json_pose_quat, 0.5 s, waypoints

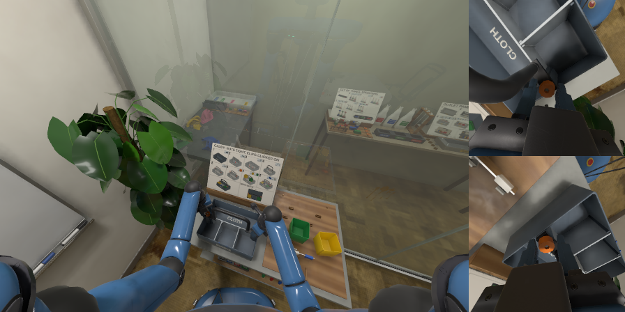R 401 -111 168, 6 18 -98, -66 75 9, 35. L 499 147 167, -7 -18 -98, -38 91 -14, 34. Base. Camera 112 0 994, 71 0 -71, 0 -100 0
{"right": {"position": [0.401, -0.111, 0.168], "rotation": [0.061, -0.347, 0.933, 0.073], "gripper": 0.035}, "left": {"position": [0.499, 0.147, 0.167], "rotation": [0.050, 0.192, -0.977, 0.081], "gripper": 0.034}, "base": [0.000, 0.000, 0.000]}

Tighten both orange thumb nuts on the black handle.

{"right": {"position": [0.401, -0.111, 0.167], "rotation": [0.092, -0.802, 0.590, 0.025]}, "left": {"position": [0.499, 0.147, 0.168], "rotation": [0.085, 0.697, -0.711, 0.039]}}
